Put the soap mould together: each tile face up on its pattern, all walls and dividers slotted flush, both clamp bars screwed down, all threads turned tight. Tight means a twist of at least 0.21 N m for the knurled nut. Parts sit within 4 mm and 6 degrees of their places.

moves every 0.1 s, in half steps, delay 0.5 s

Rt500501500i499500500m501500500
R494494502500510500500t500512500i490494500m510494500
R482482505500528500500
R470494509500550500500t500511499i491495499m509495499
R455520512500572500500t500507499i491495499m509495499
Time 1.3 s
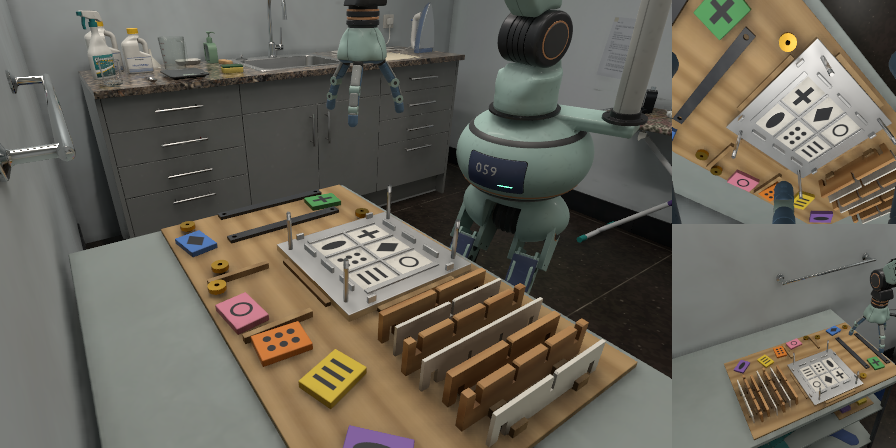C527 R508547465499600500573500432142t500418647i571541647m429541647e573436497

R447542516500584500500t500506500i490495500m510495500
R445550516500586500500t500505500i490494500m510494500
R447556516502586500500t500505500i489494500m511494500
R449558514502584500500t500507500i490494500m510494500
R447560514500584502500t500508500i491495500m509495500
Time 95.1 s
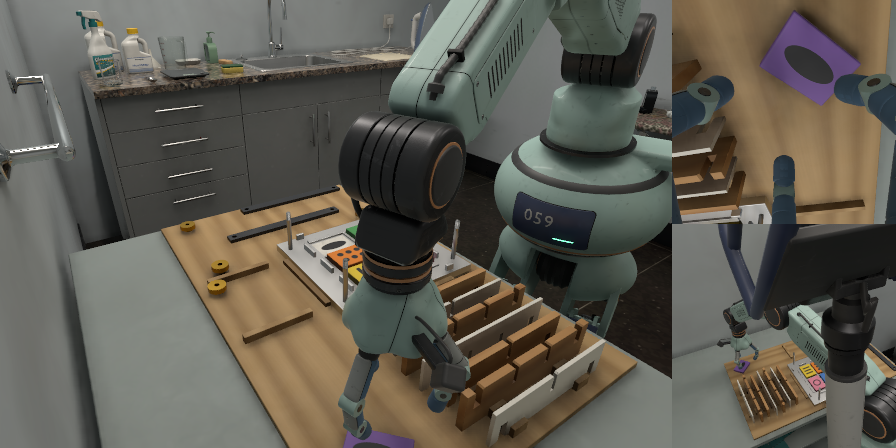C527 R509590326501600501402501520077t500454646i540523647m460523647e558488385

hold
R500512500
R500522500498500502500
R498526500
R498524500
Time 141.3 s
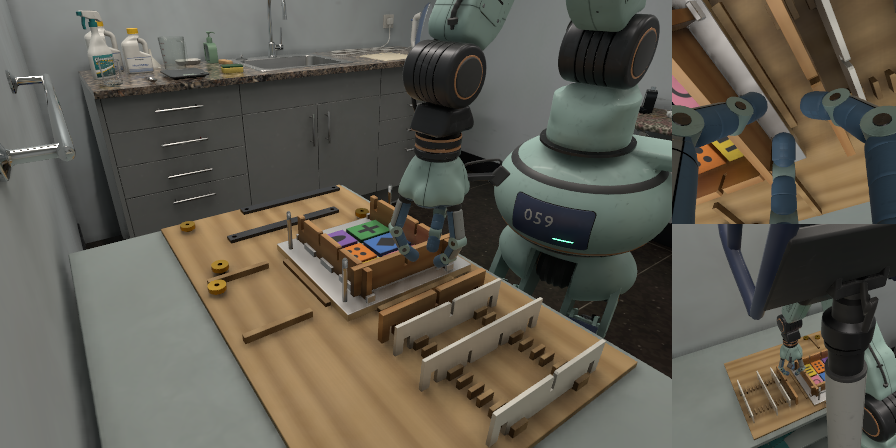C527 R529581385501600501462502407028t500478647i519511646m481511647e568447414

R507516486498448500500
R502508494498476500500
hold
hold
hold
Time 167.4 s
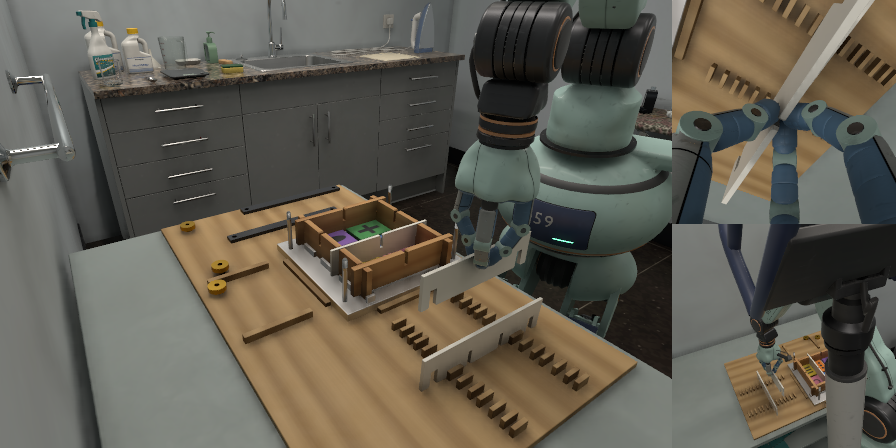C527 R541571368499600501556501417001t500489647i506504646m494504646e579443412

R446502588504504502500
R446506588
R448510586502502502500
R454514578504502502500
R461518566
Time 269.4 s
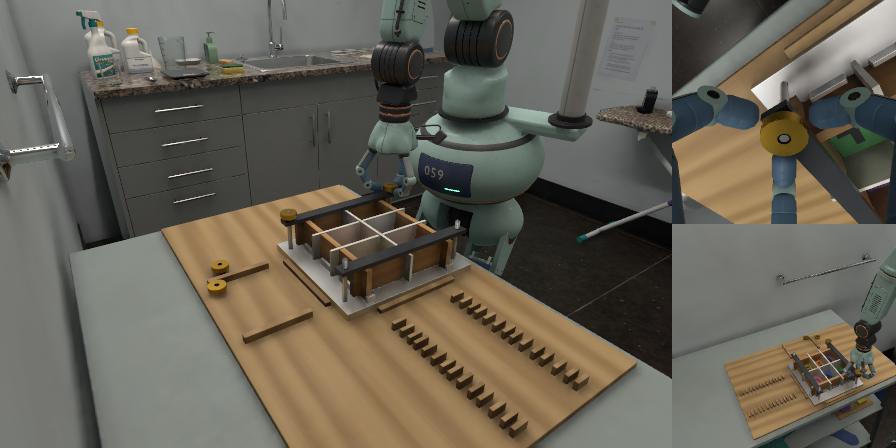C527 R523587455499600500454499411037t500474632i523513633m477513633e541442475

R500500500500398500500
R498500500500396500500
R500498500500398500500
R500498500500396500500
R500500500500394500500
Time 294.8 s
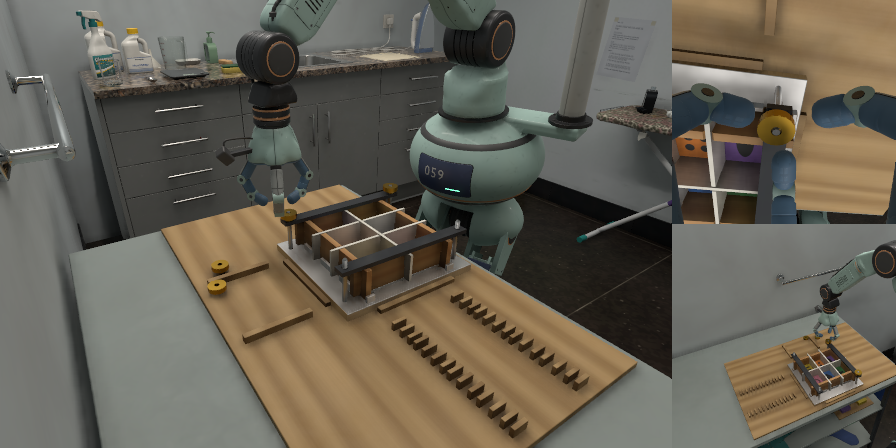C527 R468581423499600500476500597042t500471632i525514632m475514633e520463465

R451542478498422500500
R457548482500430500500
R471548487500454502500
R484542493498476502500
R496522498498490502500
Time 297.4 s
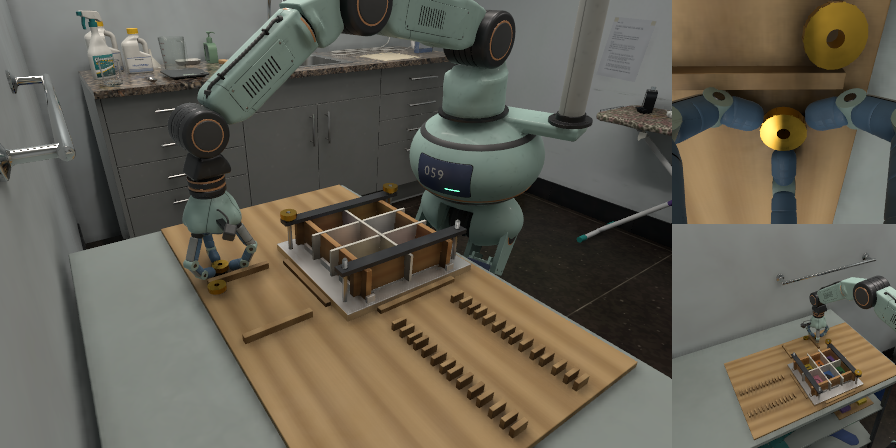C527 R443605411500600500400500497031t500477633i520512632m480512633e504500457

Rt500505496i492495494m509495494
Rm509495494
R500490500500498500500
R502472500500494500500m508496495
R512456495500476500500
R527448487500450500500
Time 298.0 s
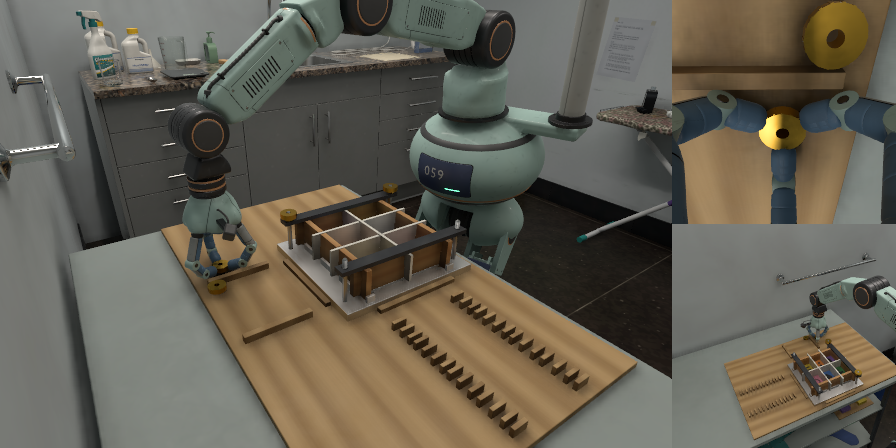C527 R443605411500600500400500497025t500479632i518510632m482510632e504500457

R535452484500432500500
R539458482500422498500
R539466482500420498500
R539472482500420500500
R541474480500418500500
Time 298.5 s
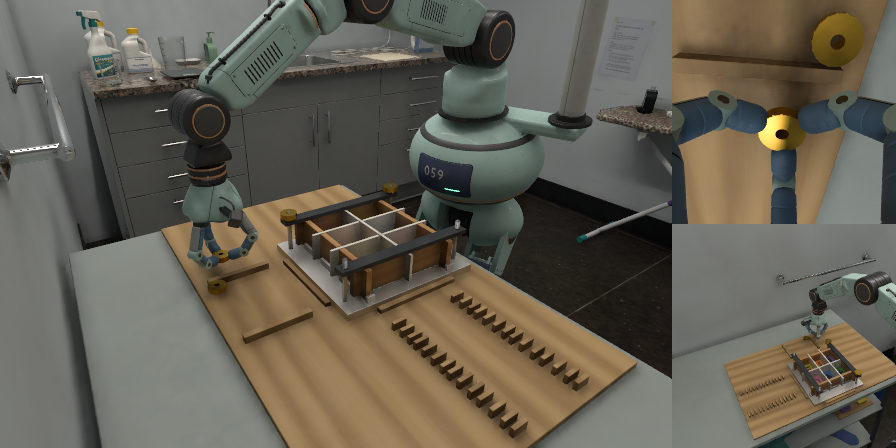C527 R445599411500600500401500483024t500479632i517509631m483510632e505496458

R541476480500418500500
R539480482500420498500
R539482482500420498500
R541482482500418500500
R541482482500420500500
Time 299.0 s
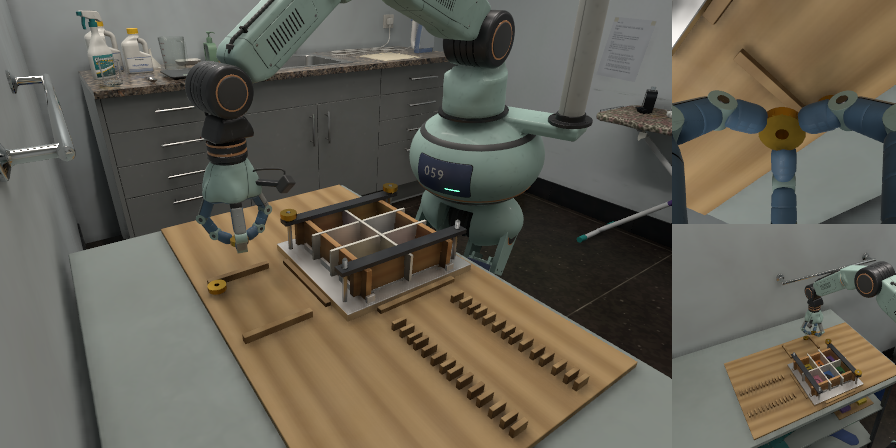C527 R456589405500600499439499421024t500479632i517509631m483510632e512484456

R539482482500420500500
R539484482500420500500m507495495
R539486482500418500500
R541488482500418498500
R539488482500418498500
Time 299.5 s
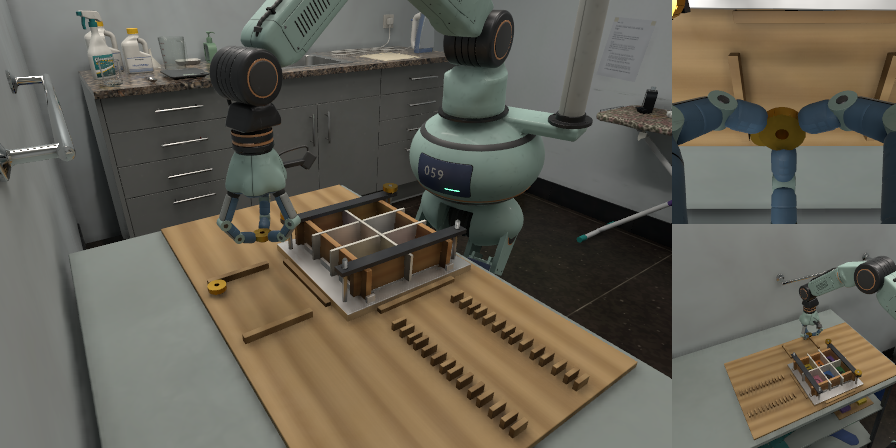C527 R467583400500600500512500401024t500479632i517509631m483510632e518477454

R539488482500420500500
R539490480500418500500
R541492480500418500500
R539492482500420500500
R539492482498420500500
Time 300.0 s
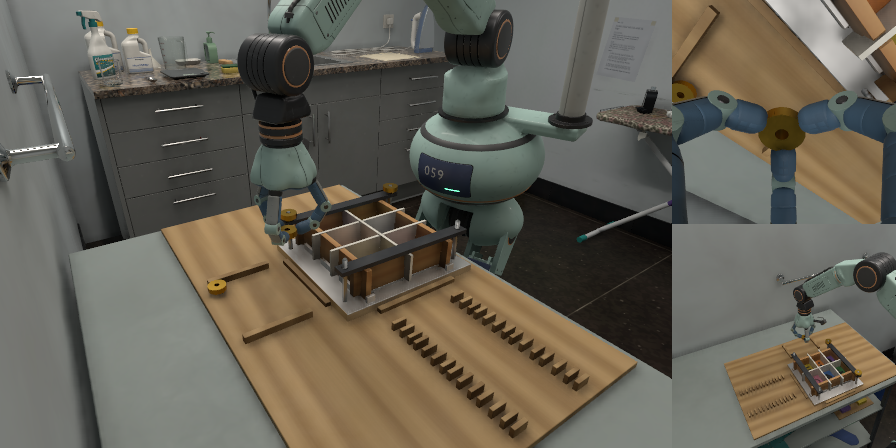C527 R478579395500600500577500437024t500479632i517509631m483509632e524472452

R539496482498420498500
R541500482500420498500
R535508484500426500500
R531516485500436500500
R520516491500456500500
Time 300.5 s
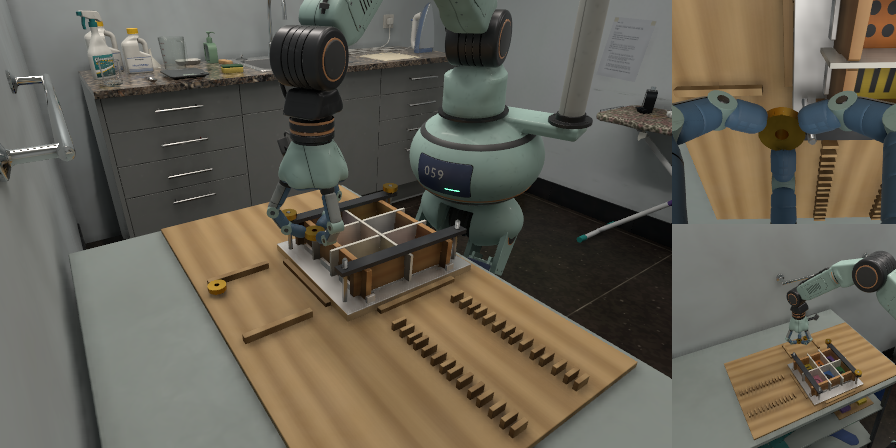C527 R488577390499600500600500509024t500479632i517509631m483509632e530469450

hold
hold
hold
R500500500500500500500
R500502500
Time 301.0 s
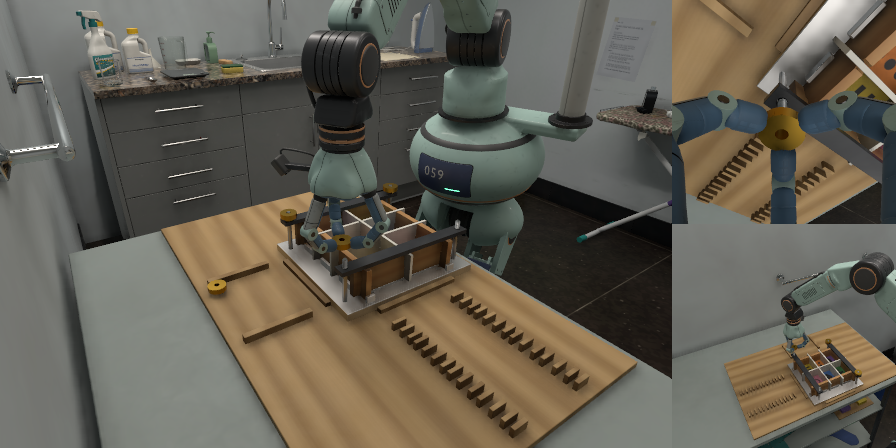C527 R498579385500600500572500569024t500479632i517509631m483509632e534468448

R500510500
R500520502
R500518502
R500512500i493497497m507494495
R500510500
R500508500500498500500
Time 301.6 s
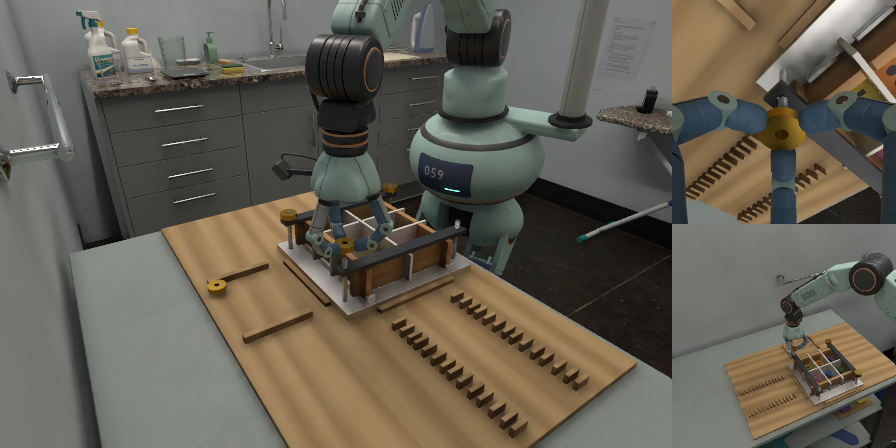C527 R498580385500600500569500572024t500479632i517509631m483509632e535469447

R500504500
hold
hold
R500506500500506500500
R500512500500518500500
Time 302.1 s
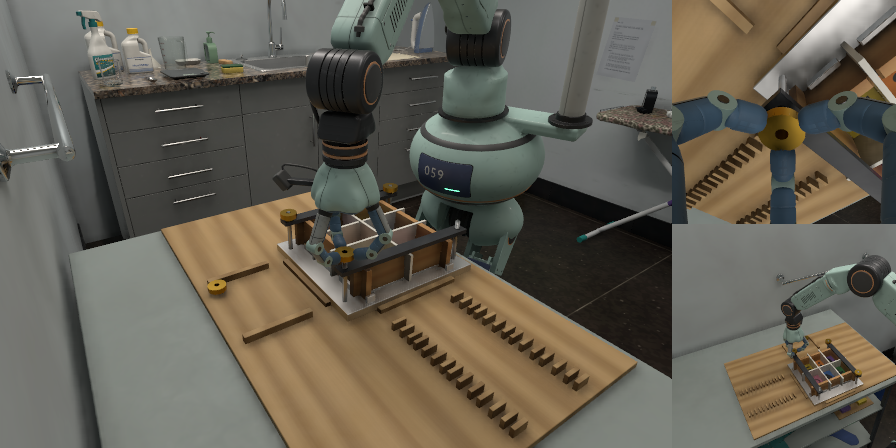C527 R498584385500600500569500572024t500479632i517509632m482509632e534471446

R500510500500554500500
R502504500500590502500
R502504500500606502500
R502504500500608500500
R502504500500610500500
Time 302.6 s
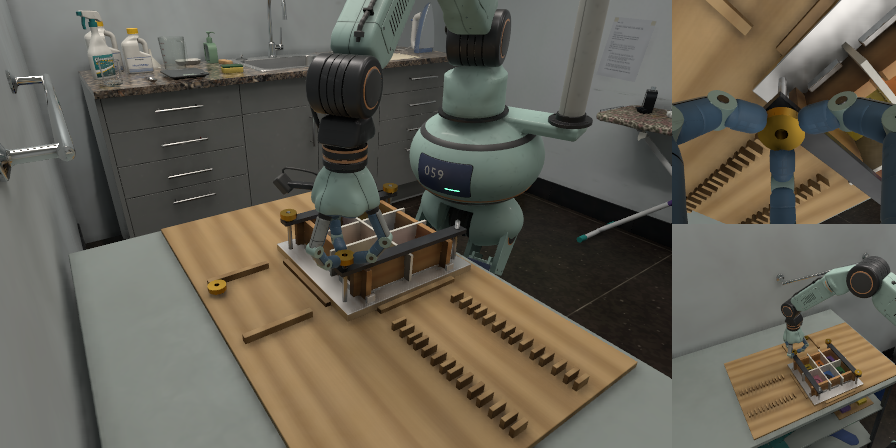C527 R498585385500600500571500570024t500479632i517509632m482509632e534471446

R502504500500612500500
R502502500500608500500
R502504498500610500500
R502504498500610500500
R500502498500612500500
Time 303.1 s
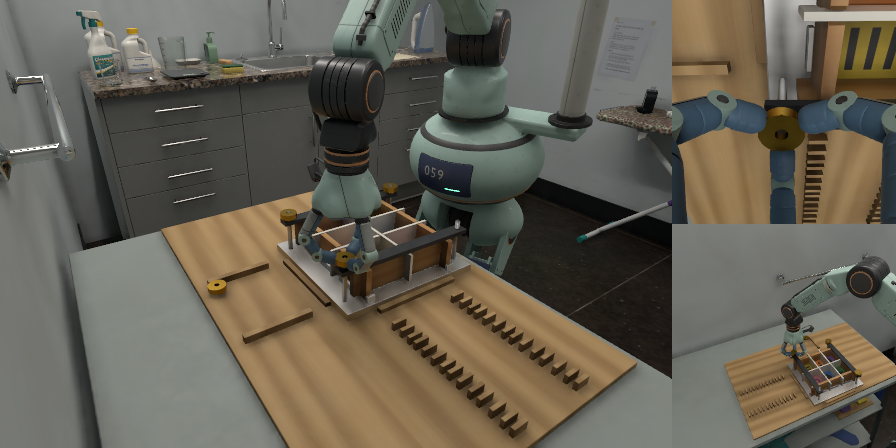C527 R499586385499600500600501491024t500479632i517509632m482509632e534471446

R500504498500612500500
R500504498500610500500
R500502498500610500500i494496497m508496495
R500502498500608500500
R500504498498612500500
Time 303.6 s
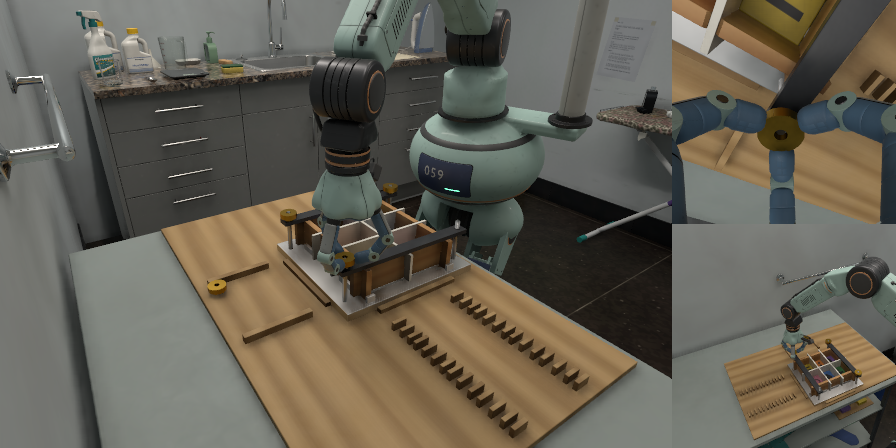C527 R499586384499600500543500410024t500479632i517509632m482509632e534472445

R500504500498610500500
R500502500500608500500
R500502498500610500500
R500502498500612500500
R500502500500612502500
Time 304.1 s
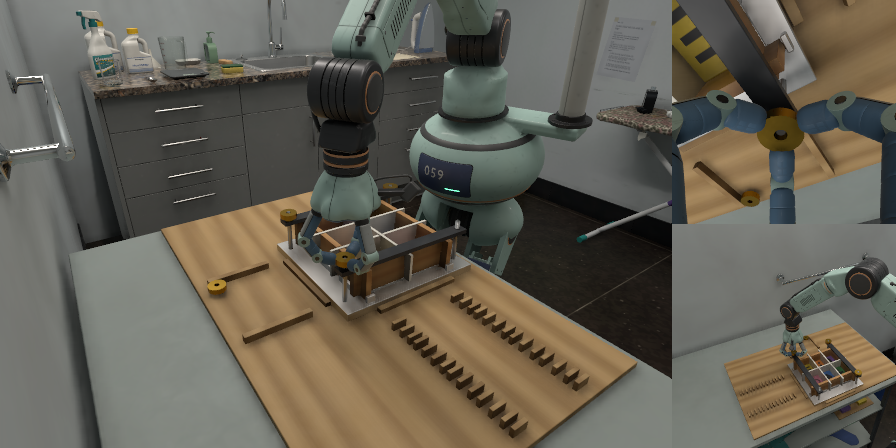C527 R498586384499600500444500417024t500479632i517508631m482509632e534472445

R500504500500610502500
R500504500500610500500
R500502500500612500500
R500502500500610500500
R500502500500608502500
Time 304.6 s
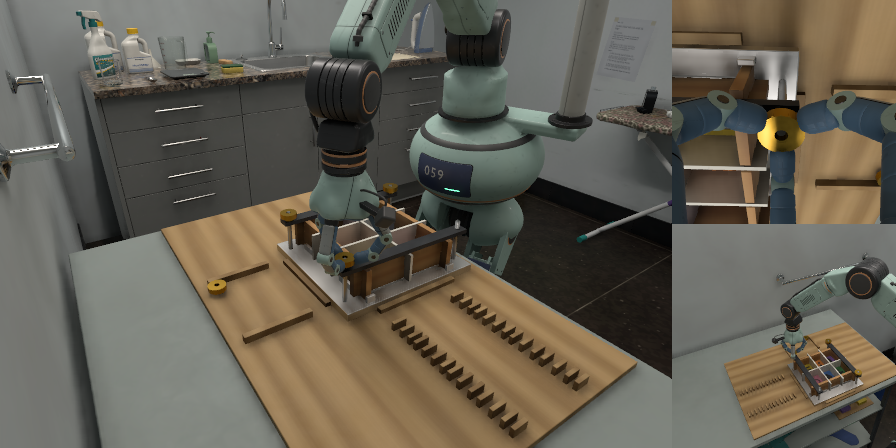C527 R498586384500600500400500505024t500479631i517509632m482509632e533472445

R500502500500608502500
R500504500500608500500
R500504500500604500500
R500502500500564500500
R500502500500522500500
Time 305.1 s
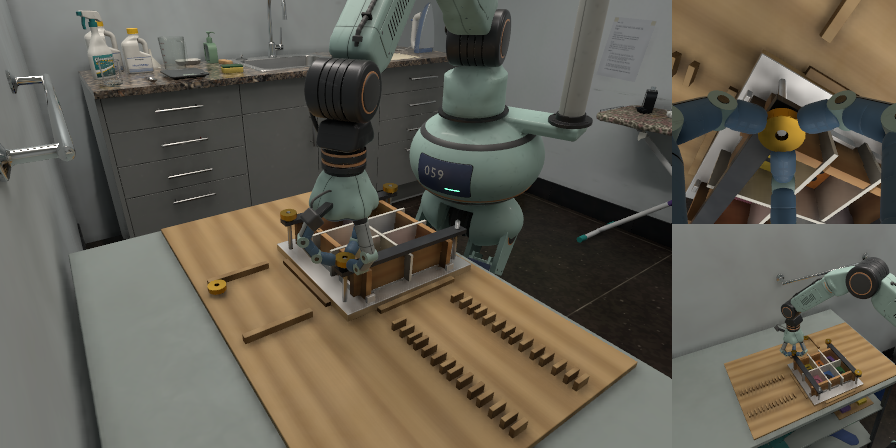C527 R498586385500600500454500589024t500479631i517509632m482509632e533472445

hold
hold
R500504500500496500500t500504499i495497497m506495497
R500504500500486500500t500501500i498499499m502498499
R498504498500448500500t500499500i501500500m499501500
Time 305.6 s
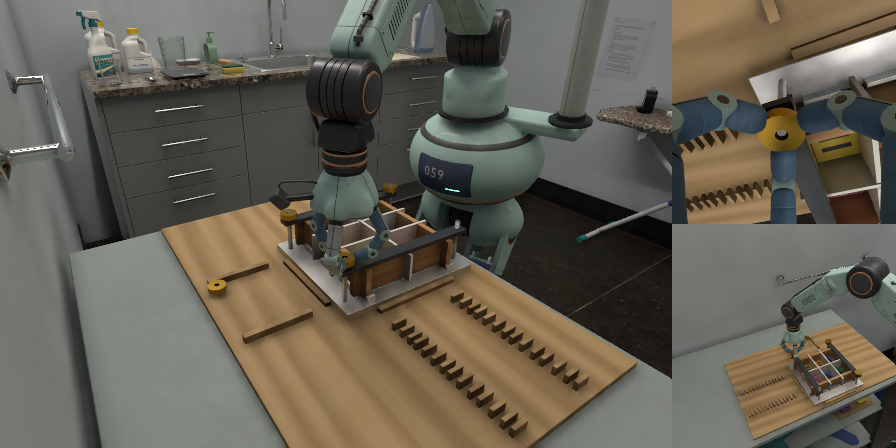C527 R498586385500600500531500595024t500479631i517509632m482510631e534472446

R498504498500410500500t500497500i503501500m497502500
R500502498500392500500t500495500i504502500m497503500
R500500498500386500500
R500500498500388500500t500498500
R500500500500390500500i502502500m499501500
R500500500500390500500
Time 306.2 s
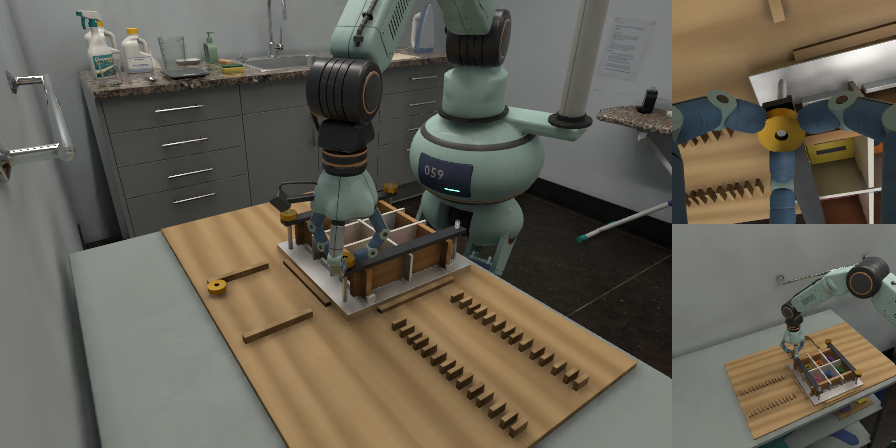C527 R498586385500600500515500599025t500479632i517509632m481509632e533472446

R500500498500390500500t500500501i501502501m499501501
R500500498500388500500
R500500500502390500500
R502500500502388500500
R502500500500388498500
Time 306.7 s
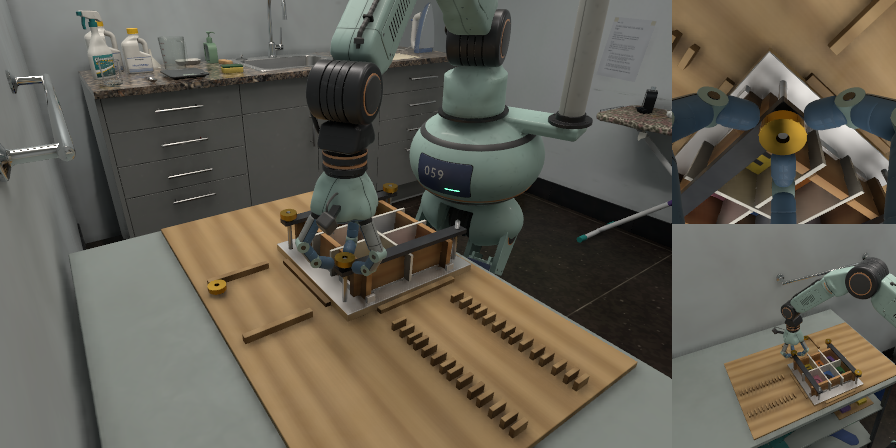C527 R498586385499600500422500563034t500474632i521511632m478512632e534472445

R500500500500392498500
R500502500500390500500
R502502500500388500500
R500500500500390500500
R500500502500390500500
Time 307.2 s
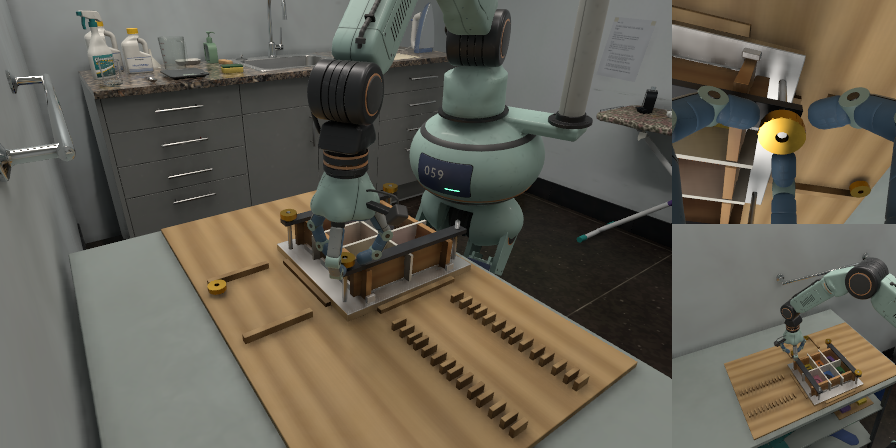C527 R498586384499600500407499464036t500474633i522513633m478513633e534472445

R500500502502388500500
R500500500502390500500
R500500500500390498500
R500500500500388498500
R500500500500390500500
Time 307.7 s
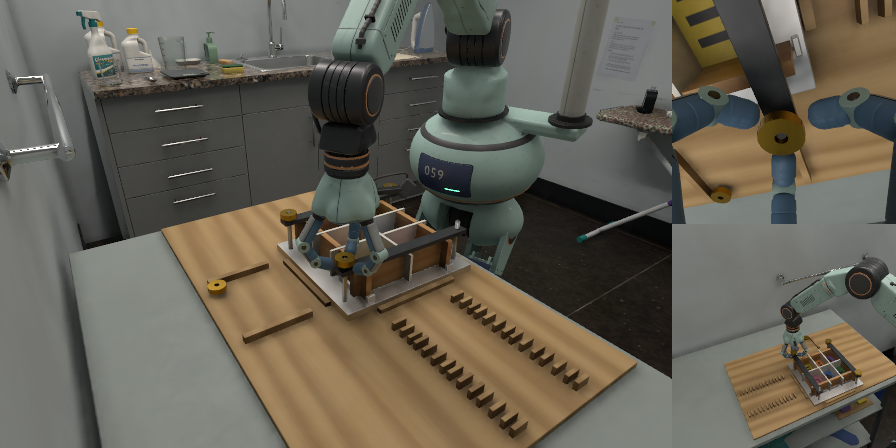C527 R498587384499600500484500401036t500474633i522513633m478513633e534472445

R500500500500390500500
R500500500500390500500
R500500500500388500500
R500500500500388500500
R500500500500388500500
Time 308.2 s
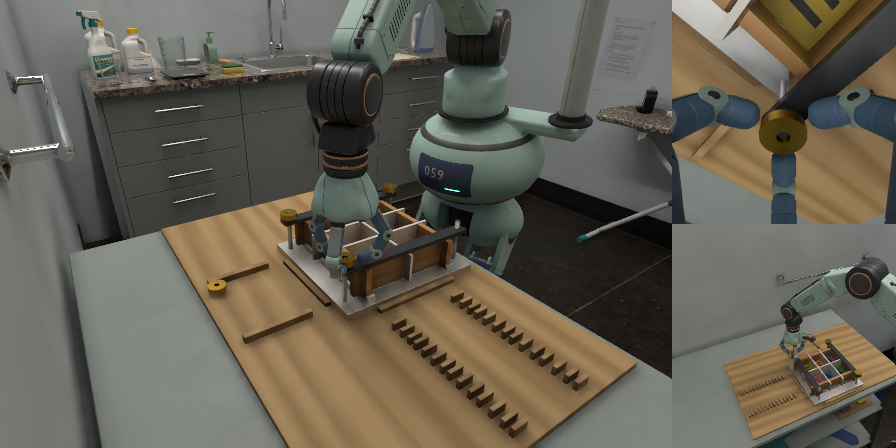C527 R498587385500600500577500436036t500474633i522513633m478513633e534472445

R500502500500398500500
R500502500500438500500
R500500500500478500500
hold
hold
